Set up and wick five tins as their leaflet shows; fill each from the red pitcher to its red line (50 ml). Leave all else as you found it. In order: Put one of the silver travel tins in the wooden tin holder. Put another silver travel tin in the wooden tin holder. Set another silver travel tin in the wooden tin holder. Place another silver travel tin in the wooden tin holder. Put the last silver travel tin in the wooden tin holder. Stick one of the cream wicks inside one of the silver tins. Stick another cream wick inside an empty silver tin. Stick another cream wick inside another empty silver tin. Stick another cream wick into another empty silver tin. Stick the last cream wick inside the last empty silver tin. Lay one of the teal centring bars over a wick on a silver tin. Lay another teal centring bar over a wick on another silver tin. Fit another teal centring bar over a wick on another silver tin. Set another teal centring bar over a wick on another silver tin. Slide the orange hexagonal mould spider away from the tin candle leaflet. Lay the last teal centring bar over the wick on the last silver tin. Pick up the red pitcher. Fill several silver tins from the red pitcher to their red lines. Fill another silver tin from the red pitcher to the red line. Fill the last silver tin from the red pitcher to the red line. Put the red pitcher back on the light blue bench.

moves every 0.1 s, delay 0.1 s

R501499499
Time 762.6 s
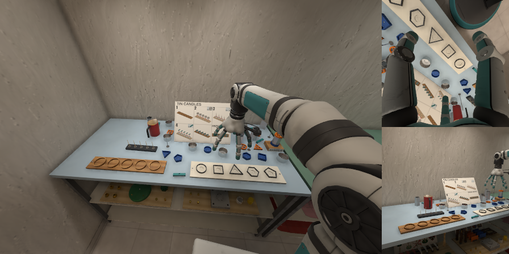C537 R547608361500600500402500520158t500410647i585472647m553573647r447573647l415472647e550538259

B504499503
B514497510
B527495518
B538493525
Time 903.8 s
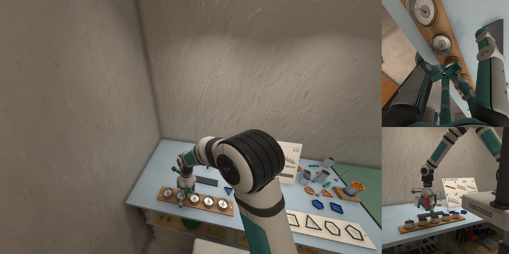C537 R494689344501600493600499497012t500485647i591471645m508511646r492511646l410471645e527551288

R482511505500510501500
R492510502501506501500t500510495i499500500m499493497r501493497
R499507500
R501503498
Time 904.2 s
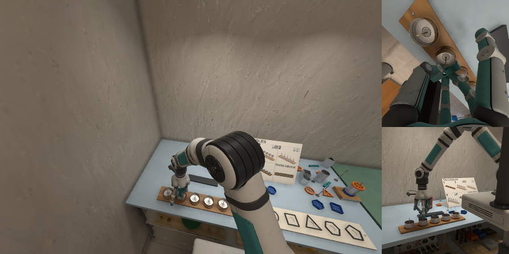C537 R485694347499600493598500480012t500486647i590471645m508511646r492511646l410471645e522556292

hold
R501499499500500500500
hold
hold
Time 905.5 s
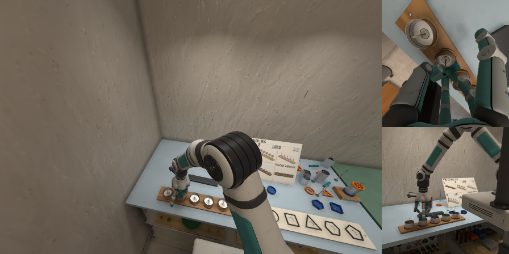C537 R485697347497600496598502479012t500486647i590471645m508511646r492511646l410471645e521557294

R501508499
R501507499
R501505499
R500503499
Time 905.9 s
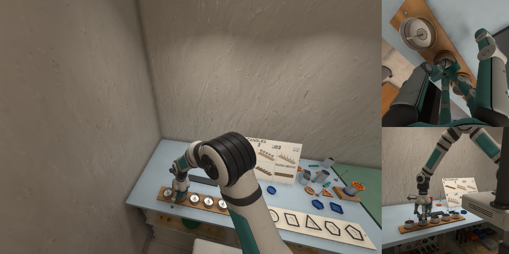C537 R485702347497600496598502479012t500486647i590471645m508511646r492511646l410471645e520559296

R500501499t500510494i499500500r500493497
R501501498
hold
hold
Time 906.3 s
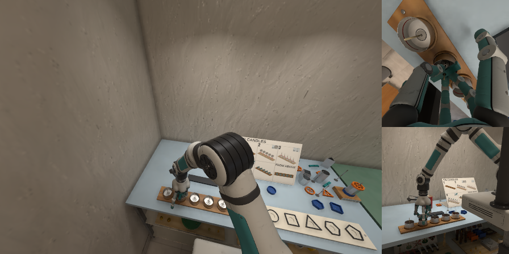C537 R485703347497600496598502479012t500486647i589471645m508511646r492511646l410471645e520560296

hold
Rt500505497m499496498r500496498
Rt500500501m500499500r500499500
Rt500499500m500501500r500501500
Rm501501500r499501500
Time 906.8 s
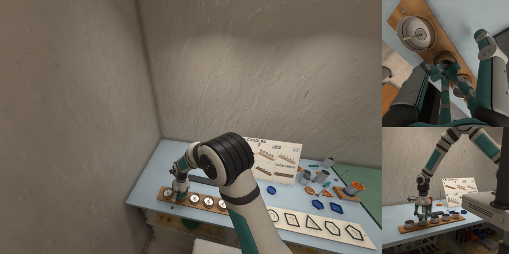C537 R485704347497600496598502479014t500484648i589471645m508511646r492511647l410471645e520560296

Rt500500499m501501500r499501500
Rt500499499i502500499m502501500r498501500l498499499
Rt500497499m503503500r497503500
Rm502502500
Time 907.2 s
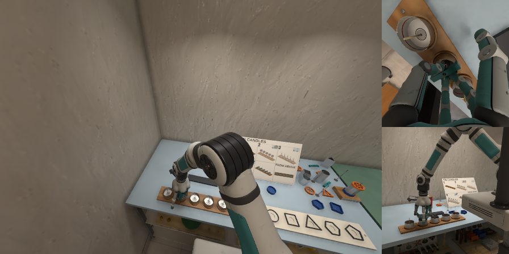C537 R485704347497600496598502479017t500483647i589471645m510513646r490513647l410471645e520560296

Ri507498497m501502500l493498496
Ri514495492l487496492
Ri515495490l485495490
Ri514495490l486495490
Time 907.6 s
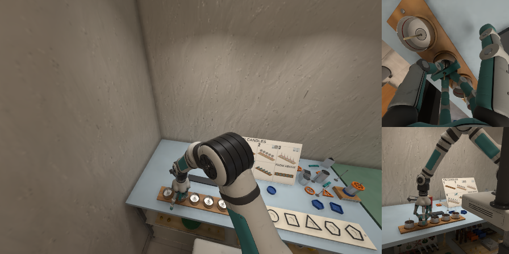C537 R485704347497600496598502479022t500481646i599468640m511515646r488515647l400468639e520560296

Ri509497493
Ri506498495l494498495
Ri503499497
R501493499t500502501m498498500r502498500l498499498
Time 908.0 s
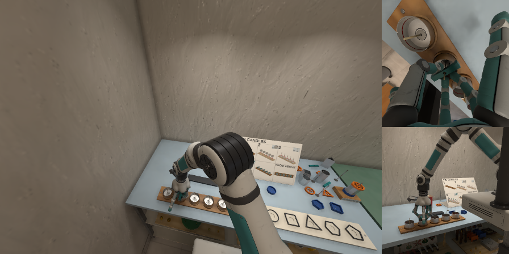C537 R485704347497600496598502479022t500481646i610464631m511515646r488515647l389464631e520560296

R501483499t500501499m499499499r502499499l499500499
R501470499501499500500t500505498i498501502m497496498r503496498l502501502
R501458499t500502500i501500499m499499500r501499500l499500499
R504452502504497498500t500501500i501500500m499499500r501499500l500500499
